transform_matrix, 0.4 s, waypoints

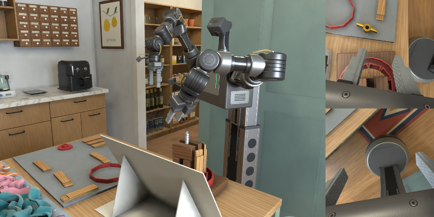R 453 -11 354, 0 0 -100, 0 -100 0, 110. L 519 413 272, 18 -58 -79, -95 -31 1, 43. Base. Camera 936 1411 563, -34 -91 -22, -94 35 0
right matrix: 1.000 0.001 0.004 0.453 0.001 -1.000 -0.001 -0.011 0.004 0.001 -1.000 0.354; gripper: 0.110
left matrix: 0.250 -0.952 0.177 0.519 -0.753 -0.306 -0.582 0.413 0.608 0.012 -0.794 0.272; gripper: 0.043
base: 0.000 0.000 0.000

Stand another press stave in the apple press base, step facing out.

right matrix: 1.000 0.001 0.004 0.453 0.001 -1.000 0.000 -0.011 0.004 0.001 -1.000 0.354
left matrix: 0.295 -0.937 0.188 0.560 -0.783 -0.350 -0.515 0.288 0.548 0.004 -0.836 0.197
